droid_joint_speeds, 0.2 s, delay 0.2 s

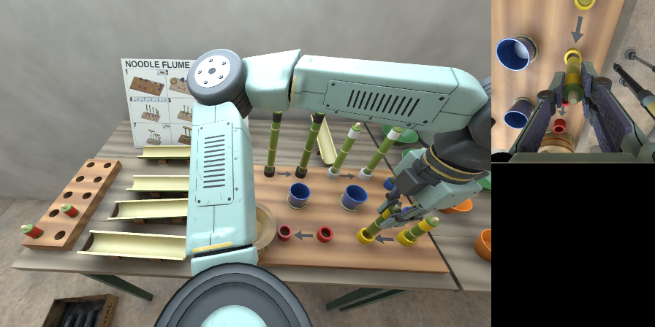R joints -3 111 71 122 62 94 -34, 385 -332 147, 0 0 -100, -100 0 0, 19. Torso joints 591. Base. Head -8 48. Camera 234 -11 518, 66 -9 -74, -14 -99 0

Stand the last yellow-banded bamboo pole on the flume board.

[0.00, -0.05, 0.10, 0.08, 0.09, -0.09, -0.03, 1.00, 0.000, 0.000, 0.000, 0.00, 0.00, 0.00]
